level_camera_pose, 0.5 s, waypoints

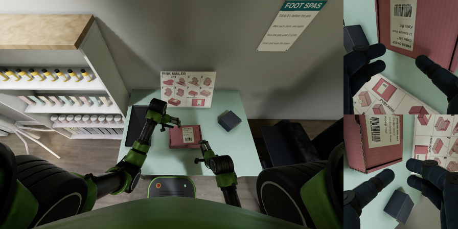R 177 772 237, -17 57 80, -12 -82 56, 14, tips 0 -16 145, 12 15 147, -12 15 147. L 21 785 368, 64 77 -3, -77 64 4, 36, tips 0 27 145, 12 -26 146, -12 -26 146. Base. Head 0 60. Camera 976, 0 87 50, 100 0 0
R544693309483557580488418556014t500500500i500500500m500500500 L505696342564577497423564504036t500500500i500500500m500500500 B500500500 E500500

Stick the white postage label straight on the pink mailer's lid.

R544693309483557580488418556015i500501500 L505696342565576497424565504037
